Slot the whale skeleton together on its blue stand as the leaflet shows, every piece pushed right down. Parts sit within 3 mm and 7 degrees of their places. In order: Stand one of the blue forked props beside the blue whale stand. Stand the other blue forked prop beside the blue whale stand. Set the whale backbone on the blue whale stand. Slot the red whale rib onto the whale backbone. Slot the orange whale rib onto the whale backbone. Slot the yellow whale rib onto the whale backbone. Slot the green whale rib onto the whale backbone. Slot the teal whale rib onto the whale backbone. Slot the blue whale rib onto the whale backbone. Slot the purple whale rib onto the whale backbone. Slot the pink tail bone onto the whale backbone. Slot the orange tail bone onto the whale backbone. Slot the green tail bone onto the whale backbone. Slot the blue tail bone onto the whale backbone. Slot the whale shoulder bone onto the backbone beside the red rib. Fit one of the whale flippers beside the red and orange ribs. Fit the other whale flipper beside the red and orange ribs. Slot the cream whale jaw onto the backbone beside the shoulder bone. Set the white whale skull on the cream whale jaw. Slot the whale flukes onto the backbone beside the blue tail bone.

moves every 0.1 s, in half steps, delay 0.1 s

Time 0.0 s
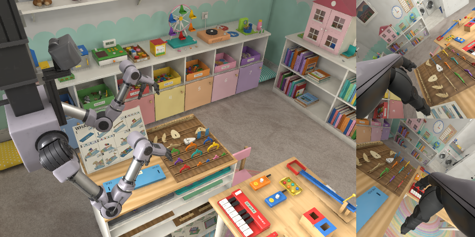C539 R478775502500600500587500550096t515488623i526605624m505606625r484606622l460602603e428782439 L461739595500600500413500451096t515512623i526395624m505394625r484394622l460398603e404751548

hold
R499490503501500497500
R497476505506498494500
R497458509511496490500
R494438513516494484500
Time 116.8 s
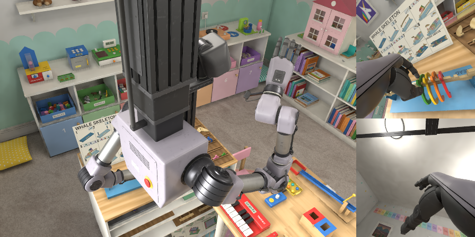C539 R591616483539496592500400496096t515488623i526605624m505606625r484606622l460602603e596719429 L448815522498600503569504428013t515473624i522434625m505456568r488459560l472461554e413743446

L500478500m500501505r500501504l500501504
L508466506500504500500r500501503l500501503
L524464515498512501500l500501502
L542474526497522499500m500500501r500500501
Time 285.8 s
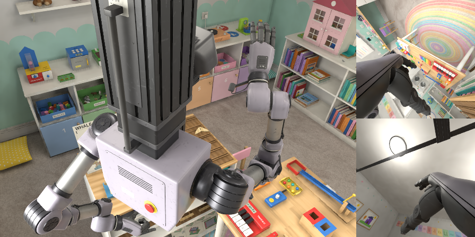C539 R566602481506496600501400496096t515488623i526605624m505606625r484606622l460602603e586705432 L472801433563521575437459565071t515512623i526395625m505457574r489460566l473462559e394710381

B508454522
B506460519
B505467516
B504474512
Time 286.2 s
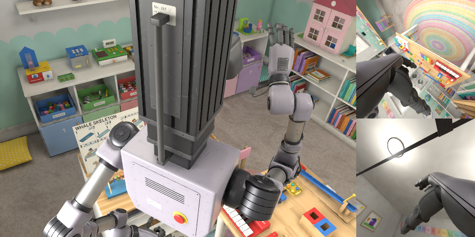C539 R579602478500496600501400496096t515488623i526605624m505606625r484606622l460602603e603705431 L488801424558521579432459561071t515512623i526395625m505457574r489460566l473462559e415710366

B503483508
B501491505
hold
hold
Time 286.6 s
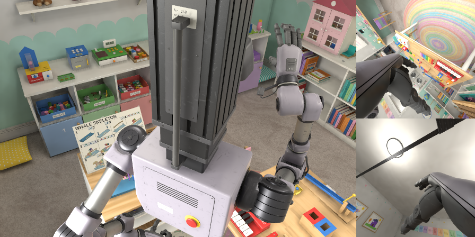C539 R583602477497496600501400496096t515488623i526605624m505606625r484606622l460602603e609705430 L493801422556521580431459559071t515512623i526395625m505457574r489460566l473462559e423710361

hold
hold
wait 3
Lm500500505
Lm500493525
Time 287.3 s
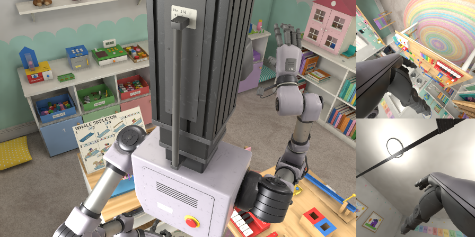C539 R583602477498496600501400496096t515488623i526605624m505606625r484606622l460602603e609705430 L493801422556521580431459559071t515512623i526395625m505457574r489460566l473462559e423710361

Lm500468545
Li500499500m500443543
Lm500450525
Lm500469505
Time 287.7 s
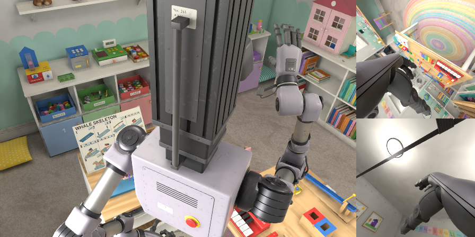C539 R583602477498496600501400496096t515488623i526605624m505606625r484606622l460602603e609705430 L493801422556521580431459559091t515512623i526395625m505416624r489460566l473462559e423710361

Lm500486500
hold
hold
hold
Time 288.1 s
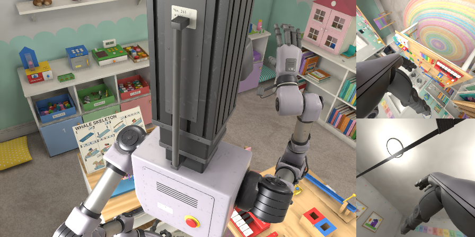C539 R583602477498496600501400496096t515488623i526605624m505606625r484606622l460602603e609705430 L493801422556521580431459559096t515512623i526396625m505394626r489460566l473462559e423710361

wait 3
L492502507501504502500t500493502i500502501m500502500
L484506516500510506500t500489502i499505501m500505500
L471510528500516513500t500487501i499508500m500508499
L463514535501520515500t500488500i499510500m500510500
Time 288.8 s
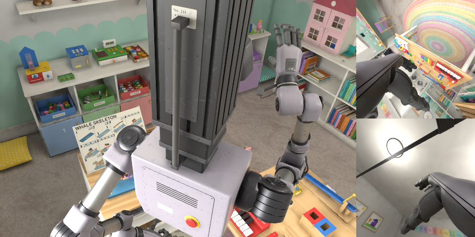C539 R583602477498496600501400496096t515488623i526605624m505606625r484606622l460602603e609705430 L491802424560523577436456563090t515504625i525400626m505397625r489460566l473462559e421710363

L455516544502524518500t500490500i499510500m500511500
L449516550500528521500t500490500i499510500m500511500
L448516553501528523500t500490500i499510500m500511500
L449516550501528523500t500489500i499510500m500511500
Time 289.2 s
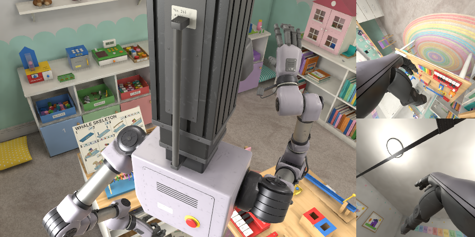C539 R583602477498496600501400496096t515488623i526605624m505606625r484606622l460602603e609705430 L481806433570532564456448573064t515490625i524413626m505411625r489460566l473462559e410712375

L450516548501528523500t500489500i499510500m500511500
L449514550499526523500t500491500i499511500m500511500
L451512550499526523500t500491500i499511500m500511500
L450512552499528523500t500491500i499511500m500511500
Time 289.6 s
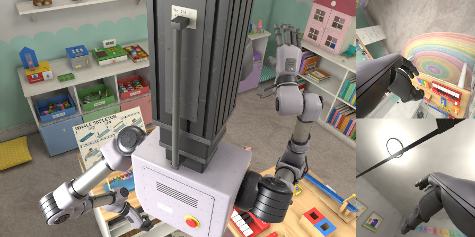C539 R583602477498496600501400496096t515488623i526605624m505606625r484606622l460602603e609705430 L471809442575543551479443579041t515479625i523424626m505423625r489460566l473462559e401713390

L450512552499526523500t500491500i499507500m500511500
L451510550501526523500t500496500i499507500m500505500
L453508549500526525500t500497500m500505500
L451504551500526525500t500496499i500505499m500502499
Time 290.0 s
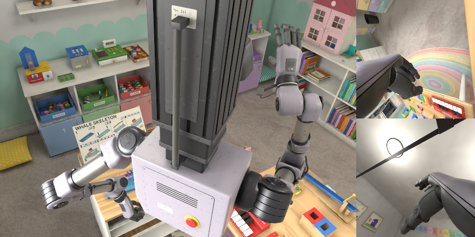C539 R583602477498496600501400496096t515488623i526605624m505606625r484606622l460602603e609705430 L459812454575558533510442581019t515470625i522436626m505435625r489460566l473462559e397713405

L455502548500524525500t500499500i500501500m500501500
L453502549500524527500m500501500
L455498548500524527500i500499500
L455494548498522528500
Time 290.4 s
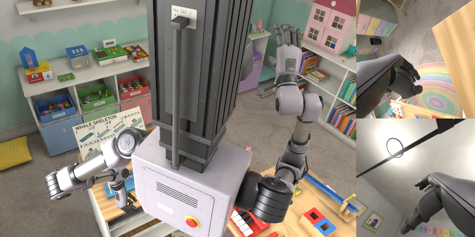C539 R583602477498496600501400496096t515488623i526605624m505606625r484606622l460602603e609705430 L448813464567572519536446577015t515468625i522438626m505437625r489460566l473462559e396714415

L456492546499520530500
L458492545501522529500
L457490543501520529500
L456488546499520530500
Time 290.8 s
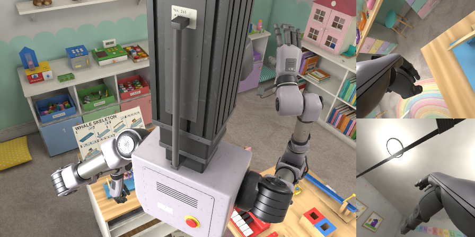C539 R583602477498496600501400496096t515488623i526605624m505606625r484606622l460602603e609705430 L437812474552585509559457569015t515469625i522438625m505438625r489460566l473462559e399718422

L455488544499520530500
L455488544500520532500
L455490544502518531500
L457492543502518531500
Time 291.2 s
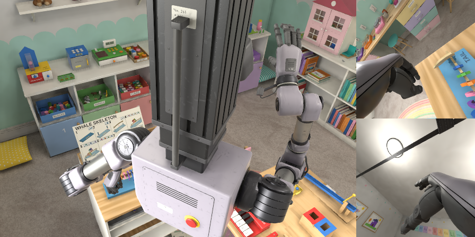C539 R583602477498496600501400496096t515488623i526605624m505606625r484606622l460602603e609705430 L428809483535594503575471560015t515469625i522438625m505438625r489460566l473462559e404724426

L453492544502520531500
L455494544500520532500
L460498538501518529500
L468502531502514525500
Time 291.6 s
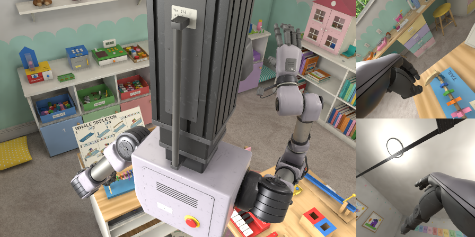C539 R583602477498496600501400496096t515488623i526605624m505606625r484606622l460602603e609705430 L415807494510599500588491547015t515469625i522438625m505438625r489460566l473462559e413732430

L477512520501510516500
L490520509501506508500
L499518503
hold
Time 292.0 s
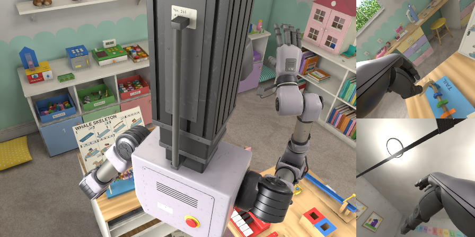C539 R583602477498496600501400496096t515488623i526605624m505606625r484606622l460602603e609705430 L411810498500600499591500541015t515469625i522438625m505438625r489460566l473462559e420737432

hold
hold
L503502497505500503500
L504504494510500505500
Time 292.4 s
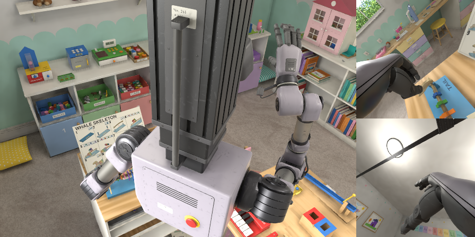C539 R583602477498496600501400496096t515488623i526605624m505606625r484606622l460602603e609705430 L411810498500600500591500541015t515469625i522438625m505438625r489460566l473462559e421737432

L506508492512500505500
L504512494513500506500
L504520499510500505500
L502528499507500502500
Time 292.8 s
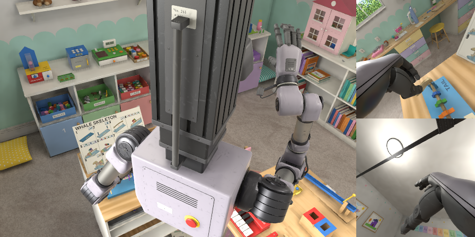C539 R583602477498496600501400496096t515488623i526605624m505606625r484606622l460602603e609705430 L412813497496600509591500541015t515469625i522438625m505438625r489460566l473462559e422738427

L499528503
L501524502
L501514502
hold
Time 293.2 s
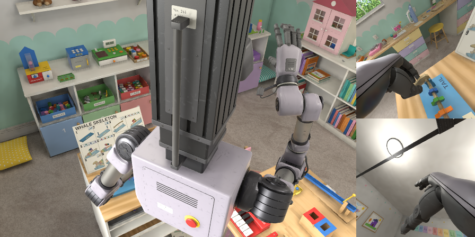C539 R583602477498496600501400496096t515488623i526605624m505606625r484606622l460602603e609705430 L412818498495599511591500541015t515469625i522438625m505438625r489460566l473462559e426741427

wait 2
Lt500497500i500502500m500502500
Lt500494500i500505500m500505500
hold
Lt500494500i499505500m500505500
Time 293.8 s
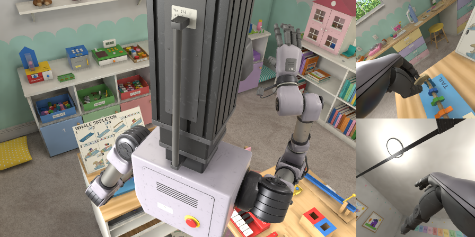C539 R583602477498496600501400496096t515488623i526605624m505606625r484606622l460602603e609705430 L412818498495599511591500541013t515467625i522439625m505439625r489460566l473462559e426741427

Lt500494500i499506500m500505500
Lt500496500i500503500m500505500
Lt500496499i500503499m500502499
Lt501491497i500504498m500503498r500500499l500500499
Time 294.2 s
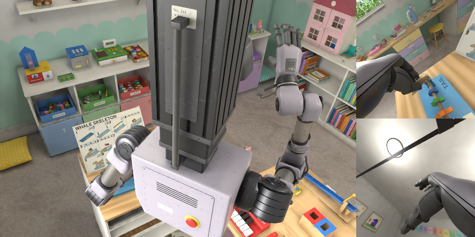C539 R583602477498496600501400496096t515488623i526605624m505606625r484606622l460602603e609705430 L412818498495599511591500541003t515462626i521444626m505445626r489460566l473462559e426741427

Lt501487495i499506497m500504497r500500497l500500497
Lt501487495i499507497m500506497
Lr500500497
L501498502493500498500r500500497l500500498
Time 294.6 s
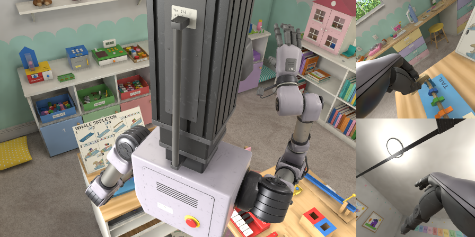C539 R583602477498496600501400496096t515488623i526605624m505606625r484606622l460602603e609705430 L412818498495599511591500541001t515461625i521444626m505445625r489460563l473462557e426741427

L501494502490500495500l500500498
L499488504492500496500r500500497l500500498
L498482501r500499497l500499498
L500472500
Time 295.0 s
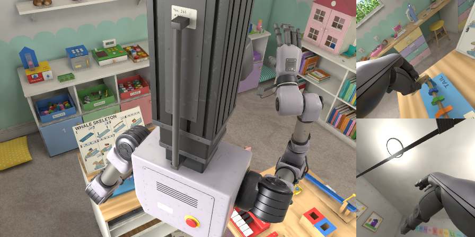C539 R583602477498496600501400496096t515488623i526605624m505606625r484606622l460602603e609705430 L412817498498600506591500541001t515461625i521444625m505445625r489460560l473462555e426740429

L500464500r500499498l500499498
L506454511500510500500
L512452524498520501500
L517460534499528503500r500499499l500499499
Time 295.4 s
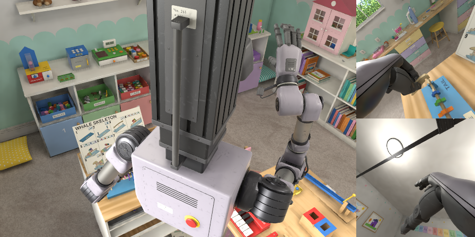C539 R583602477497496600501400496096t515488623i526605624m505606625r484606622l460602603e609705430 L412809499498600506592500538001t515461625i521444625m505445625r488459557l473461552e421738429

L520472542499534504500
L522480543499536503500
L523482545499536503500
L521484546501536504500
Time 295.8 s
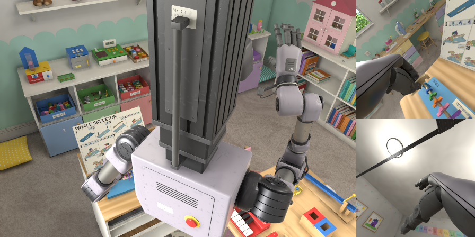C539 R583602477498496600501400496096t515488623i526605624m505606625r484606622l460602603e609705430 L417802507497600505599502515001t515461625i521444625m505445625r488458556l472460551e422738430

L523486545501536504500
L524488547501536504500
L524490549501536504500
L525494544499534504500
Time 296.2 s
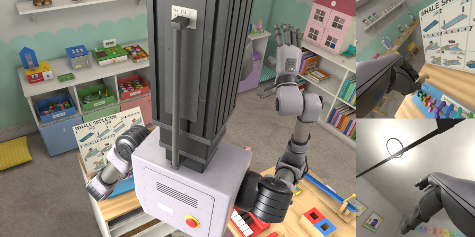C539 R583602477498496600501400496096t515488623i526605624m505606625r484606622l460602603e609705430 L421799516496600506599504491001t515461625i521444625m505445625r488458556l472460551e426740433

L527498546501536504500
L529500545501536504500
L533502542501536504500
L536508541501536504500
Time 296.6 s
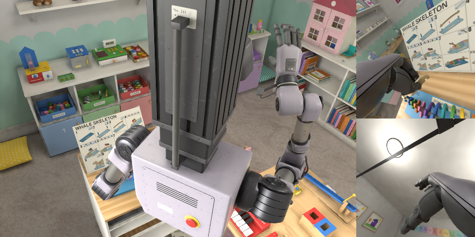C539 R583602477498496600501400496096t515488623i526605624m505606625r484606622l460602603e609705430 L427798528495600507592508461001t515461625i521444625m505445625r488458556l472460551e431742435

L537512536501534504500
L539516536501536504500
L543518535501536504500
L545520529501536504500
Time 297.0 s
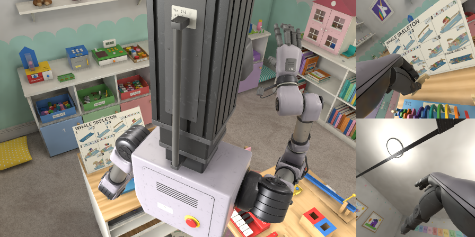C539 R583602477498496600501400496096t515488623i526605624m505606625r484606622l460602603e609705430 L436801536494599509578511438001t515461625i521444625m505445625r488458556l472460551e437744437

L548520526501536502500
L550524519501534502500
L555526514501534504500
L554528506501532502500
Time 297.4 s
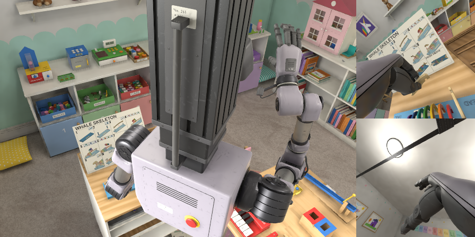C539 R583602477498496600501400496096t515488623i526605624m505606625r484606622l460602603e609705430 L446805542493599511558512419001t515461625i521444625m505445625r488458556l472460551e444746439

L548528499501528502500
L531528498500518500500
L515526499500508500500
L504514501
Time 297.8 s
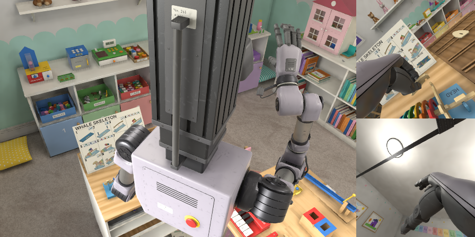C539 R583602477498496600501400496096t515488623i526605624m505606625r484606622l460602603e609705430 L456811543494599512540513409001t515461625i521444625m505445625r488458556l472460551e449748438

L500506500
hold
hold
Lt502488496m500506497r500499499l500499499
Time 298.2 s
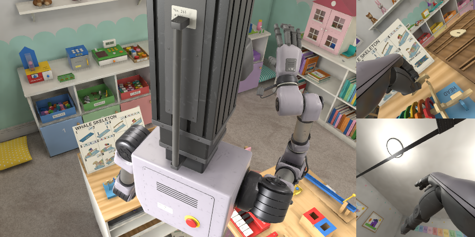C539 R583602477498496600501400496096t515488623i526605624m505606625r484606622l460602603e609705430 L457813543494599512539513409001t515461625i521444625m505445625r488458556l472460551e450748438

hold
L499500498501500497500
L497502497501502496500
L497506497499504496500
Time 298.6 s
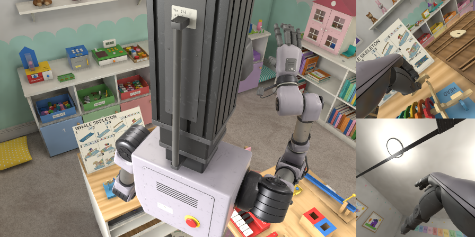C539 R583602477498496600501400496096t515488623i526605624m505606625r484606622l460602603e609705430 L457813543495599512539513409001t515461625i521444625m505445625r488457555l472459550e450748438

L497506497499506496500
L497508497501504496500
L500516494
L502522493
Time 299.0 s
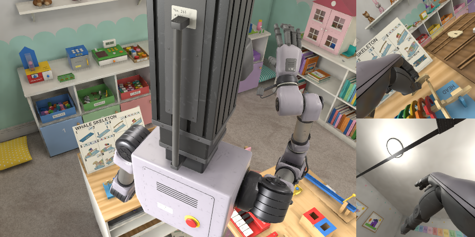C539 R583602477498496600501400496096t515488623i526605624m505606625r484606622l460602603e609705430 L456815542498599512537512408001t515461625i521444625m505445625r488457555l472459550e448748437

L501520497
L499518503497500499500
L501514504495500497500
L501510502492500496500
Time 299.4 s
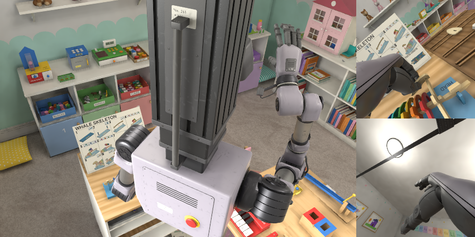C539 R583602477498496600501400496096t515488623i526605624m505606625r484606622l460602603e609705430 L456820542499599511537511408001t515461625i521444625m505445625r488457555l472459550e449748438

L498508501488500495500
L497508503487500494500
L499506504487500494500
L499506503487500494500
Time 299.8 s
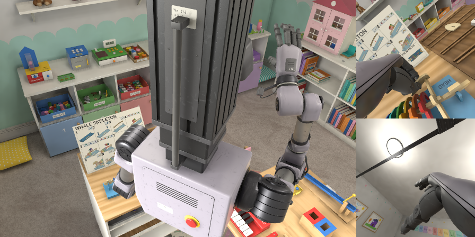C539 R583602477498496600501400496096t515488623i526605624m505606625r484606622l460602603e609705430 L456822542503600503537502407001t515461625i521444625m505445625r488457555l472459550e450747441

L498506501488500495500
L500506500491500497500
L502508499
L501510497
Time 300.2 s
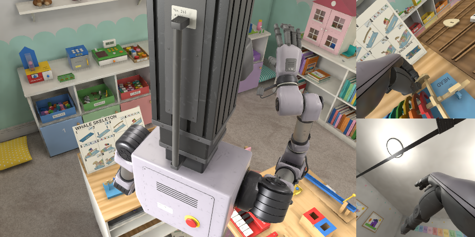C539 R583602477498496600501400496096t515488623i526605624m505606625r484606622l460602603e609705430 L456823542507600495537493407001t515461625i521444625m505445625r488457555l472459550e450746445

L501510497
L502506499503500501500
L500498500510500505500
L499494498515500508500
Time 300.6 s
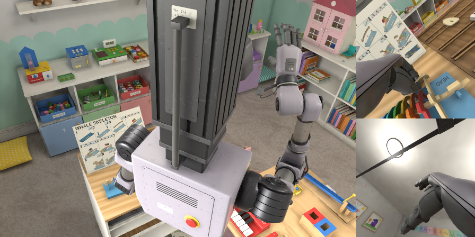C539 R583602477498496600501400496096t515488623i526605624m505606625r484606622l460602603e609705430 L456824542506600497537495407001t515461625i521444625m505445625r488457555l472459550e451746445

L501494497512500505500
L500494500505500503500
L501496502503500501500
hold
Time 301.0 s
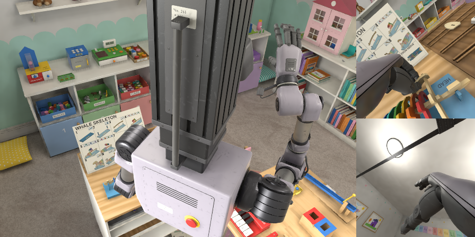C539 R583602477498496600501400496096t515488623i526605624m505606625r484606622l460602603e609705430 L456823542502600504537503407001t515461625i521444625m505445625r488457555l472459550e451747442

hold
hold
Lt501494498i500504499m500503499
Lt500499500i500501500m500501500
Lt500501500i500499500m500499500
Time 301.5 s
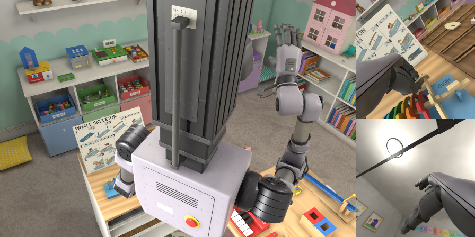C539 R583602477498496600501400496096t515488623i526605624m505606625r484606622l460602603e609705430 L456823542502600504537503407002t516461625i521444626m505445625r488457555l472459550e451747441

hold
Lt500501500i500499500m500499500
Li500499500m500498500
Lt500505500i501495500m500495500r500500501
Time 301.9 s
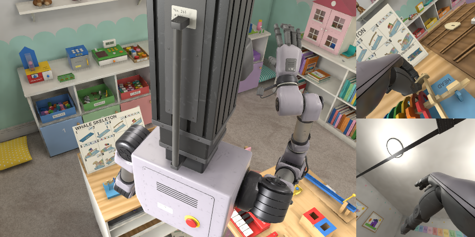C539 R583602477498496600501400496096t515488623i526605624m505606625r484606622l460602603e609705430 L456823542502600504537503407005t515463625i521442626m505443625r488457555l472459550e451747441

Lt500506500m500495500r500502505l500502504
Lt500504500r500501505l501503505
Li500499500r500501505l500501505
Lr500501505l500501505
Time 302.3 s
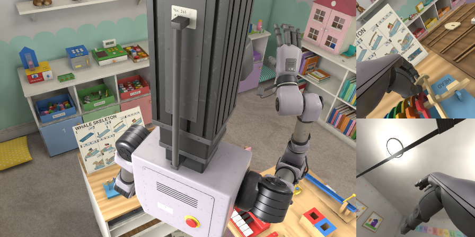C539 R583602477498496600501400496096t515488623i526605624m505606625r484606622l460602603e609705430 L456823542502600504537503407015t515468625i522438626m505438626r488458560l473462555e451747441

Lr500501505
L499494498r500501504l500501503
L499482498
L498464501
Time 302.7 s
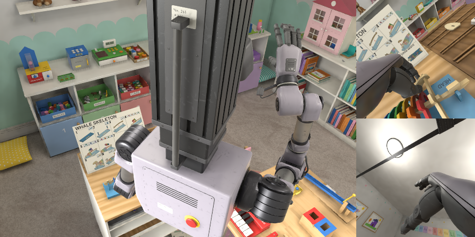C539 R583602477498496600501400496096t515488623i526605624m505606625r484606622l460602603e609705430 L456822542502600504537503407015t515468625i522438626m505438626r489460566l473462559e450747441

L499446503
L498434494498506501500
L498430482498514501500
L495432472496520501500
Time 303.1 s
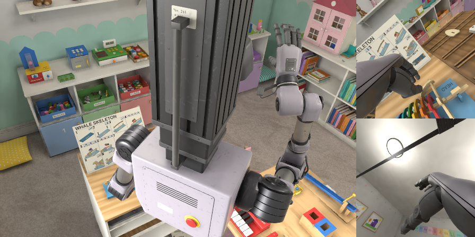C539 R583602477497496600501400496096t515488623i526605624m505606625r484606622l460602603e609705430 L456810541502600504534503406015t515468625i522438626m505438626r489460566l473462559e445747438

L496442470494522500500
L498456473494520500500
L498470482496514499500
L501484489497508499500
